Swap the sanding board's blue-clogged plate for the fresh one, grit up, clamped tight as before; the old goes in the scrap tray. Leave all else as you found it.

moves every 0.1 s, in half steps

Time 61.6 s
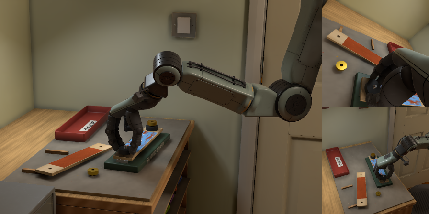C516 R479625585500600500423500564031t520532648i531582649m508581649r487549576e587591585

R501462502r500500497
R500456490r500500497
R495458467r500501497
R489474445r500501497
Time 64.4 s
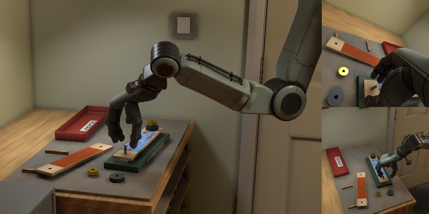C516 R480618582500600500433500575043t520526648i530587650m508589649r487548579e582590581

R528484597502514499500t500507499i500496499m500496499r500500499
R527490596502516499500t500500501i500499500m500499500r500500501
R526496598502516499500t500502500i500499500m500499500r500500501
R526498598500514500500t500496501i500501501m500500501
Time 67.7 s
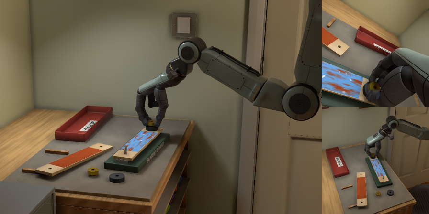C516 R496624640500600500411500547018t520538648i531574650m507576649r487549573e599593595

R499498503500436500500t503533486i498484494m501484493r500501497
R499500503500436500500t502532488i497486495m500485494r500501497
R499500503498434501500t502530488i497487495m499485494r500501497
R499500503498430501500t502529489m499486494
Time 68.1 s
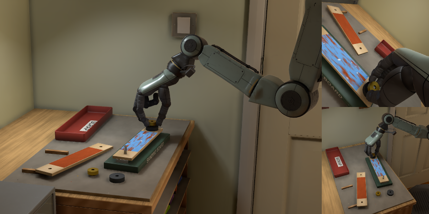C516 R496624640500600500400500499019t520537648i530574650m508576650r487550569e595593600

R499500503500426500500t501528490i498488496r500501498
R497500502499422498500t501527490m500487494r500502499
R497498502499428498500
R497498502499458498500t501528490
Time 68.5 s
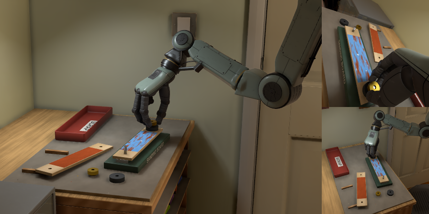C516 R497624640500600501413500451019t520537648i530574650m508576649r487552567e585589610

Rt501530489i498486495m499486494
R498498501500498500500
hold
hold
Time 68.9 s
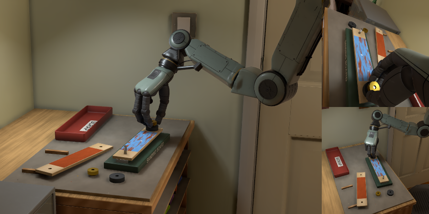C516 R497624640500600500420500441019t520537648i531574650m507576649r487552567e584588611

Rt500520493i499491497m500490496
Rt500505499i500498499m500498499
R496496501t500499500i500501500m500501500
R494498499
R491500494i499501500m500501500
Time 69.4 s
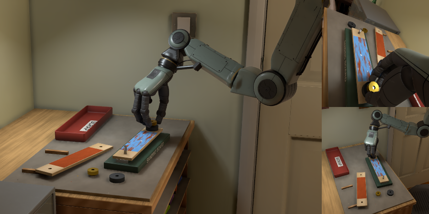C516 R496623640500600500420500441024t521533649i531576650m507577649r487552567e583588611

R484502494t499501499
R465502505500506500500t499500499i500504500m500504500
R447500512500510500500t499497499i500507500m500507500r500498504
R441500492499512498500t499498498i500509500m500509500r500497508
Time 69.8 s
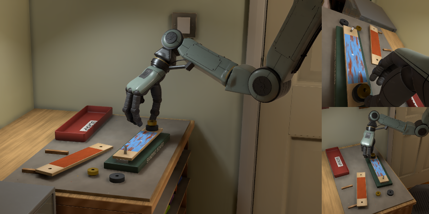C516 R488623641500600500417500445037t519526649i531581650m507583650r487551570e579586613

R451500464499512498500t500499499r500497508
R486500444500512500500i500504500m501502500r500499506
R522498444501512502500m501500500r500499505
R550500470498512501500
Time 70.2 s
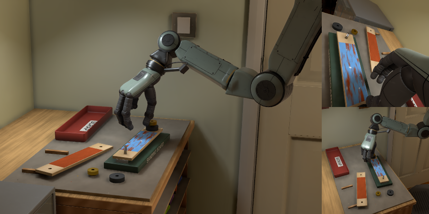C516 R487623631499600501413500452040t518528648i530587650m508587650r487548578e580588608

R559502505498514501500t503497501r500500502
R543504538499514498500t502495501
R517502556499512498500t500495501
R482502556499512498500t498495501
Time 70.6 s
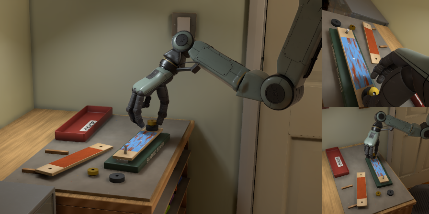C516 R494623639499600500408499460044t523524649i530587650m508587650r487548580e587590607

R458502541501512497500t496498500
R445500509502512499500t496501500
R447498476500510500500t497504499
R476498451500512500500t499504500
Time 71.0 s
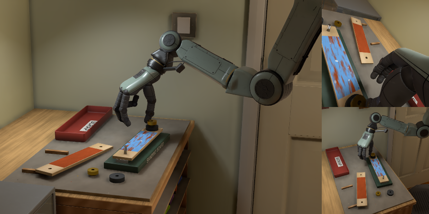C516 R483623640500600500405500468045t516522648i530587650m508587650r487549580e580588610

R508498441501512502500t501505500
R542500459500512500500t504502500
R561502490500512500500t505499500
R553502527500512500500t503495501
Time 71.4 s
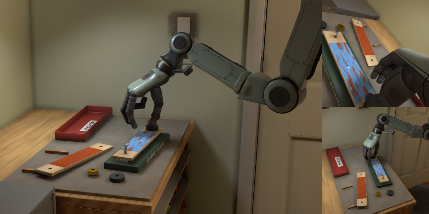C516 R491623634499600501403499476037t521531648i530587650m508587650r487549580e589591603

R531502552499512498500t500493501
R496502558499512498500t498494501
R467502551500512500500t495497500
R447500522500512500500t495501500
